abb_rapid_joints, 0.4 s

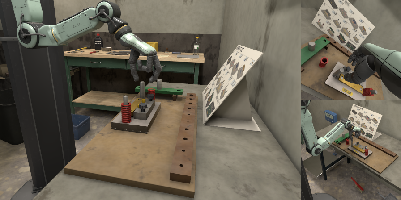R joints -51 0 111 1 -73 -2, 376 394 154, 1 1 -100, 61 79 1, 41, tips 19 26 149, 31 86 150, 8 86 150, -14 48 80. Torso joints 839. Base. Camera 1065 107 321, -86 39 -33, 41 91 2
MoveAbsJ [-50.5,-0.5,111.3,0.9,-73.1,-1.9], vmax, fine, tool0;
g_MoveTo 41.0;
Set_thumb [19.4,25.8,148.8];
Set_index [31.1,85.7,149.8];
Set_middle [7.9,86.1,149.9];
Set_ring [-13.6,48.3,79.7];
Set_torso [838.8];
Set_base [0.0,0.0,0.0];

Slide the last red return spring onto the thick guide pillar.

MoveAbsJ [-63.2,1.3,107.8,-7.0,-72.6,10.7], vmax, fine, tool0;
g_MoveTo 41.2;
Set_thumb [19.4,25.6,148.8];
Set_middle [7.8,86.2,149.9];
Set_ring [-13.6,48.3,79.8];
Set_base [0.1,0.0,0.0];
